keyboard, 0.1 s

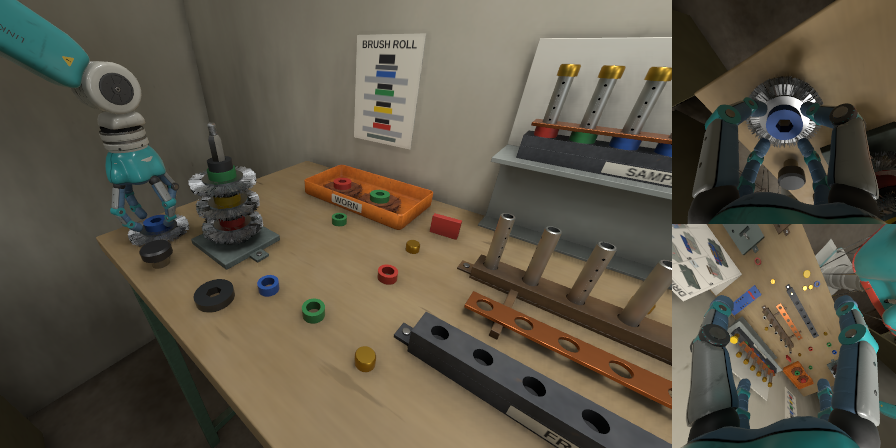R 369 -256 30, 0 100 0, -89 0 46, 126, tips 0 -73 123, 72 0 123, 0 72 123, -72 0 123. L -331 267 463, 1 100 -1, 40 1 91, 52, tips 0 33 123, 33 0 123, 0 -33 123, -33 0 123. Base. Head 28 31. Camera 303, 0 52 85, 100 0 0

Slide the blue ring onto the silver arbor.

L> d1 f3 w1
